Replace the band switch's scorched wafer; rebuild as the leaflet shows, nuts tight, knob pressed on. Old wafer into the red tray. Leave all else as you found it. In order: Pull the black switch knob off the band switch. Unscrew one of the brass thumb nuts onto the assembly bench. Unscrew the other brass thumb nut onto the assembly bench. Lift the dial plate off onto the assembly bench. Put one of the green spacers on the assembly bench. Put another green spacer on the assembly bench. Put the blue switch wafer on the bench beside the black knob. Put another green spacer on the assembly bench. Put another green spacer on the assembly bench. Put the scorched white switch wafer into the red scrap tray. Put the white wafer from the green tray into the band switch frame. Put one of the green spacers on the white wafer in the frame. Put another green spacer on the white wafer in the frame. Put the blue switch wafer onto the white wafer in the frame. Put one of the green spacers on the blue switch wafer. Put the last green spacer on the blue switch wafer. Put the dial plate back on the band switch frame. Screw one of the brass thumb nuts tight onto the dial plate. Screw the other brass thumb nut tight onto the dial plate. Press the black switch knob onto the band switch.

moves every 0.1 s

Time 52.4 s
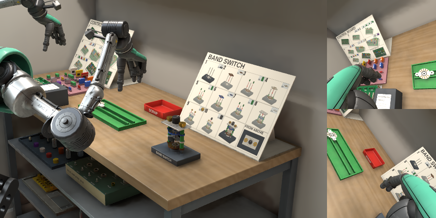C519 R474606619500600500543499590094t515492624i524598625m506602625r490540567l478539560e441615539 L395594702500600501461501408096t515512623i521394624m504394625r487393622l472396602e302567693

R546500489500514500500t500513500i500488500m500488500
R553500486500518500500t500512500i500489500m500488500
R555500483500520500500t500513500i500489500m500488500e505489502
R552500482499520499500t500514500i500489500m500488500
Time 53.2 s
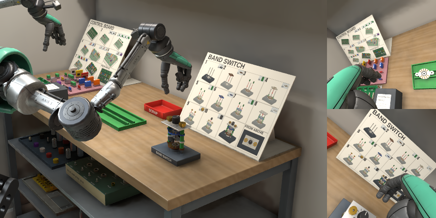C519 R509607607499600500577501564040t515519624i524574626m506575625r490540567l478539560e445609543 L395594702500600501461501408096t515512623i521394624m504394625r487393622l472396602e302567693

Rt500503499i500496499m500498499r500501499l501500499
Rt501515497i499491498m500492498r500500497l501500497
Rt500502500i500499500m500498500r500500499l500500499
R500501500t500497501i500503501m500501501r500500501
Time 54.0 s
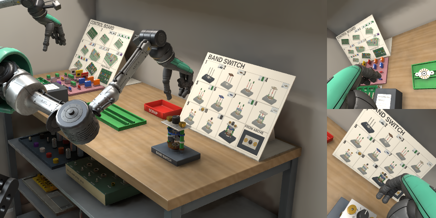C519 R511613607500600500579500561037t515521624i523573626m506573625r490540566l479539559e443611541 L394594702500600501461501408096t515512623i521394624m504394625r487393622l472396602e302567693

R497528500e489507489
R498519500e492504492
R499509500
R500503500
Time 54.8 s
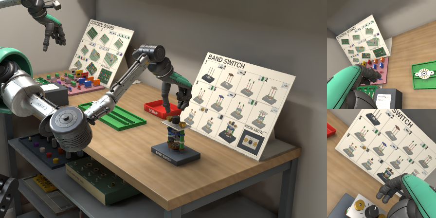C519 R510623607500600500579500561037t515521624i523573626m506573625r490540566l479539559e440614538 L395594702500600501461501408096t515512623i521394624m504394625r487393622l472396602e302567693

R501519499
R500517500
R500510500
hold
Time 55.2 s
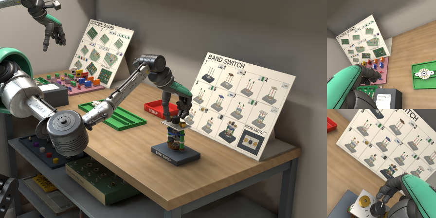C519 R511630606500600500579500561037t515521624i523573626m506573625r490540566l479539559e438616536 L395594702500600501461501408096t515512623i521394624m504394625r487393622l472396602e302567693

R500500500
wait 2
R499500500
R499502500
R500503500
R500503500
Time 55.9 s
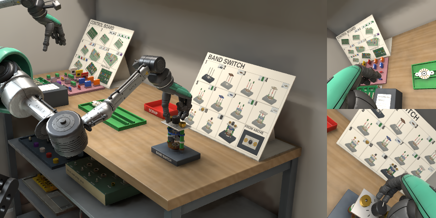C519 R511631606500600500579500561037t515521624i523573626m506573625r490540566l479539559e437616536 L394594702500600501461501408096t515512623i521394624m504394625r487393622l472396602e302567693

R500502500
R500502500
R500502500
R500503500
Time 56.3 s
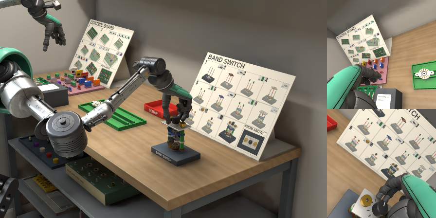C519 R511632607500600500579500561037t515521624i523573626m506573625r490540566l479539559e437617536 L395594702500600501461501408096t515512623i521394624m504394625r487393622l472396602e302567693

R499503500
R499503500
R500503499
R500502499
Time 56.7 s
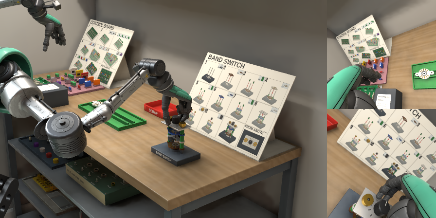C519 R511633607500600500579500561037t515521624i523573626m506573625r490540566l479539559e437617536 L394594702500600501461501408096t515512623i521394624m504394625r487393622l472396602e302567693

R500500500
hold
hold
hold
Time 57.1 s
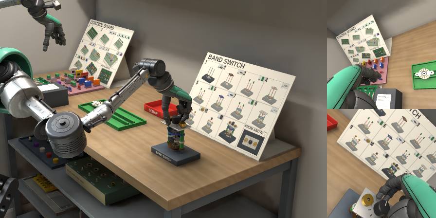C519 R511633607500600500579500561037t515521624i523573626m506573625r490540566l479539559e437617536 L395594702500600501461501408096t515512623i521394624m504394625r487393622l472396602e302567693

hold
Ri501500499
hold
R501498499
R502495499t500502500m500498500
R502495499t500508500i499494501m500493500
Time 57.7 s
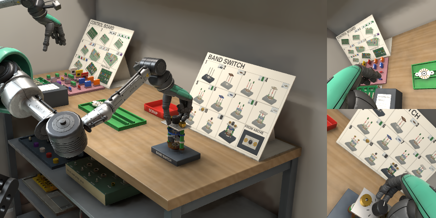C519 R511632606500600500579500561036t515521624i524573625m506572625r490540566l479539559e437617536 L395594702500600501461501408096t515512623i521394624m504394625r487393622l472396602e302567693

Rt500511500i499490501m500489500
Rt500505500i500490501m500495500
Rt500504500i500494500m500495500
Rt500508497i499496498m500496498r500500499
R500500500t502521493i498491496m500490496r500500497l501501498
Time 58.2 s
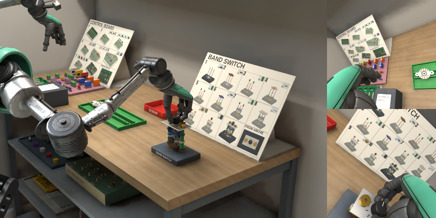C519 R511632606500600500579500561020t515529625i524564626m506564626r490540566l479539559e437617536 L395594702500600501461501408096t515512623i521394624m504394625r487393622l472396602e302567693

Rt503528489i498487495m500487494
Rt503528489r500500497l501500497
Rt503529488i498486495m499486494r500500497l500500498
Rl500500498
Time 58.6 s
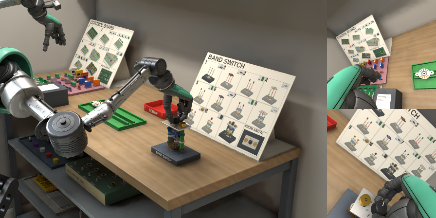C519 R511632606500600500579500561017t515531624i524563625m506563625r490540563l479539556e437617536 L395594702500600501461501408096t515512623i521394624m504394625r487393622l472396602e302567693

Rt503529488i498485495r500500497l500500498
Rt503531487m500485493r500500497l501501498
Rt503529488m500486494l501501498
Rt503527489i497487495m500487494r500501497l500501498
Rt502525491i497488496m499488495l500500498
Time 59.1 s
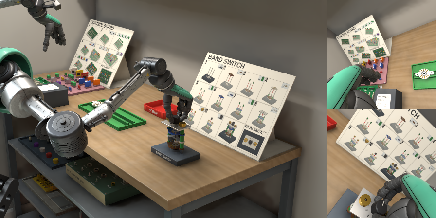C519 R511632606500600500579500561017t515531624i524563625m507563625r490540559l479541553e437617536 L395594702500600501461501408096t515512623i521394624m504394625r487393622l472396602e302567693

Rt502523492i498489497m499489496r500501498l500500498
Rt502522492m499490496l500501498
R500498500i498490497r500501499
Rt502520493i498491497m500491496
Rt502518494r499501499
Ri499491497r499501499
hold
Rt502520493r500501500
R500496500t502521493i498490497
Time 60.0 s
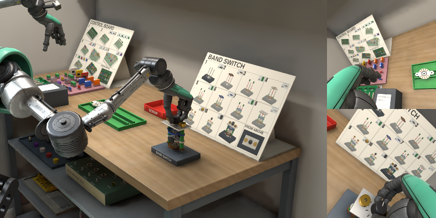C519 R512632606500600500579500561017t516530624i524563625m506563625r490542556l478542551e437617536 L395594702500600501461501408096t515512623i521394624m504394625r487393622l472396602e302567693

R499494500t502522492m499490495
R499493501t502523492i498489496
R499491501
R499490500
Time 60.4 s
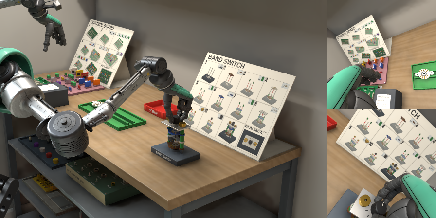C519 R512631606500600500579500561017t516530624i524562625m505562625r490543556l478542551e438617536 L395594702500600501461501408096t515512623i521394624m504394625r487393622l472396602e302567693

R499492500m500490496
R500497500t502525491i498488496m500489496
R501498500t502526490
R500497500t502525490m500488495
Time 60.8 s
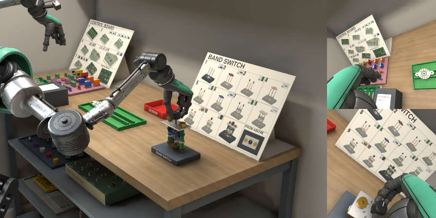C519 R512628606500600500579500561017t515531624i524563625m506563625r490543556l478542551e438616537 L395594702500600501461501408096t515512623i521394624m504394625r487393622l472396602e302567693

R499496499t502524491m500489495
R499496499
R500497500
Rt502523492i498489496
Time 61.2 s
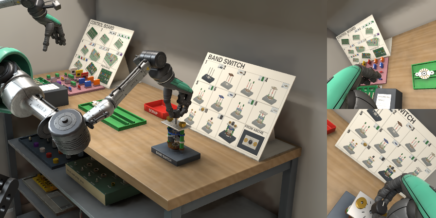C519 R511627606500600500579500561017t515531624i524563625m506563625r490543556l478542551e439616537 L394594702500600501461501408096t515512623i521394624m504394625r487393622l472396602e302567693

R500499500t502522492
hold
hold
R498493503t502524491i499488496
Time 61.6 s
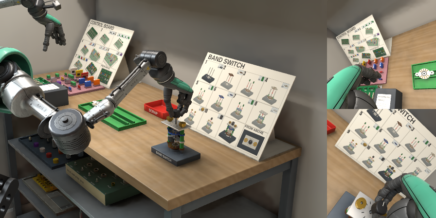C519 R511627606500600500579500561017t515531624i523563625m506563625r490543556l478542551e439616537 L395594702500600501461501408096t515512623i521394624m504394625r487393622l472396602e302567693

R496488509
R490490522
R484496535
R479499545
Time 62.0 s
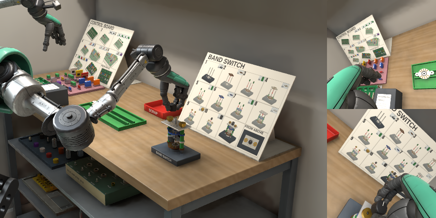C519 R509624612500600500579500561017t515531624i524563625m506563625r490543556l478542551e442613540 L395594702500600501461501408096t515512623i521394624m504394625r487393622l472396602e302567693

R477502548
R477512546t502523492e512485512
R480524540
R487539526
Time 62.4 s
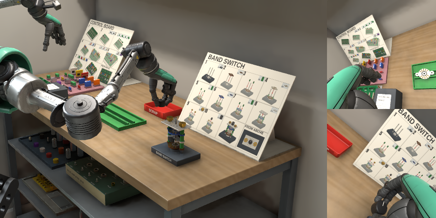C519 R499628634500600499579500561017t515531624i524563625m506563625r490543556l478542551e447608545 L394594702500600501461501408096t515512623i521394624m504394625r487393622l472396602e302567693

R494549512
R498553503501500501500
R499550500
R500542499t502522492i498489496
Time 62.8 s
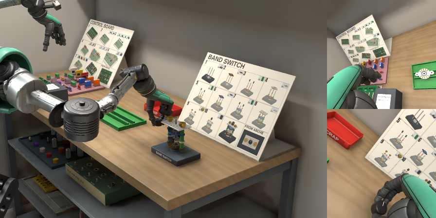C519 R497647637500600500579501561017t515531624i524563625m506563625r490543556l478542551e445610543 L395594702500600501461501408096t515512623i521394624m504394625r487393622l472396602e302567693

R500534499
R500524500
R499516500
R499507500t503524491
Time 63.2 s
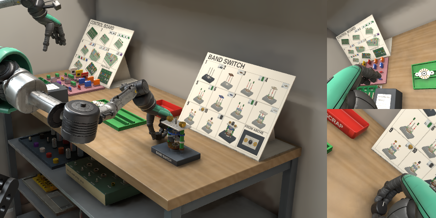C519 R497660637500600500579500561017t515531624i524563625m506563625r490543556l478542551e445611543 L395594702500600501461501408096t515512623i521394624m504394625r487393622l472396602e302567693

hold
hold
hold
R500500500
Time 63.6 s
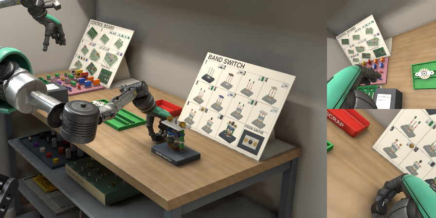C519 R497661637500600500579500561017t516531624i524563625m506563625r490543556l478542551e445611543 L395594702500600501461501408096t515512623i521394624m504394625r487393622l472396602e302567693

R500501500
R500502500
hold
R500501499
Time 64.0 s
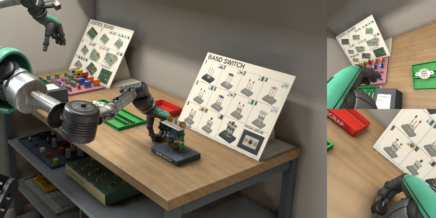C519 R497662637500600500579500561017t516531624i524563625m506563625r490543556l478542551e445611543 L395594702500600501461501408096t515512623i521394624m504394625r487393622l472396602e302567693

R500501499
R500502500
R500502500
R500500500i497488496m500488495
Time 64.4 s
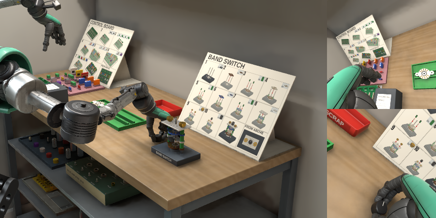C519 R497662637500600500579500561017t516531624i524563625m506563625r490543556l478542551e445611543 L394594702500600501461501408096t515512623i521394624m504394625r487393622l472396602e302567693

hold
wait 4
Rt502520493i499490497m499491496
Rt501508498i500496499m500496499
Rt500499500i500501500m500501500
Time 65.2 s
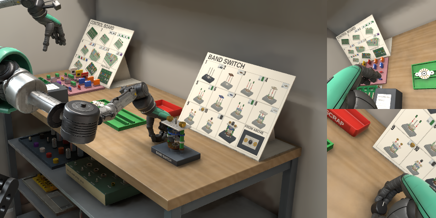C519 R497662637500600500579500561017t516531624i523563625m506563625r490543556l478542551e445611543 L394594702500600501461501408096t515512623i521394624m504394625r487393622l472396602e302567693

Rt500499500
Rt500498500i499502500m500502500
Rt500498500i500502500m500502500
R500499500t500498500i500503500m500503500
